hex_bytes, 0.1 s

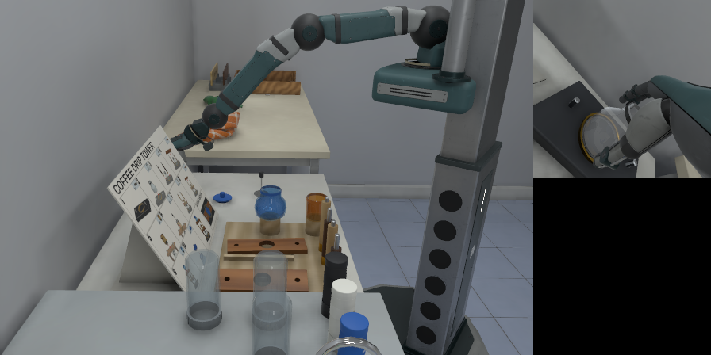R -298 525 1324, -21 97 7, -97 -20 -12, 88, tips 15 -4 124, 24 99 126, 6 99 125. Base. Camera 600, 1 37 93, 100 -2 0

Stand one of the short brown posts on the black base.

7F281F76D800800800147800800800800800800800800800800800800
